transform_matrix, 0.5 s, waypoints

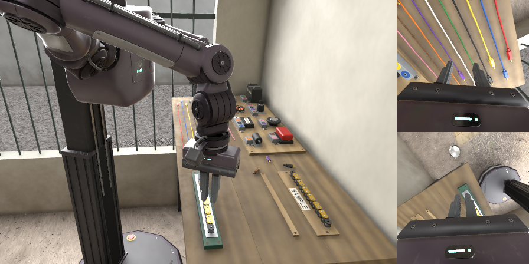R 424 -338 193, 0 0 -100, -100 9 0, 10. L 167 640 72, 0 -1 -100, -97 22 0, 43. Base. Camera 514 -845 596, -21 88 -44, 97 24 2
right matrix: -0.089 -0.996 0.001 0.424 -0.996 0.089 -0.001 -0.338 0.001 -0.001 -1.000 0.193; gripper: 0.010
left matrix: -0.222 -0.975 -0.002 0.167 -0.975 0.222 -0.005 0.640 0.006 0.001 -1.000 0.072; gripper: 0.043
base: 0.000 0.000 0.000

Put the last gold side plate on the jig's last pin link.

right matrix: -0.089 -0.996 0.001 0.424 -0.996 0.089 0.001 -0.337 -0.001 -0.001 -1.000 0.193
left matrix: 0.281 -0.960 -0.001 0.131 -0.960 -0.281 0.002 0.780 -0.002 0.000 -1.000 0.050
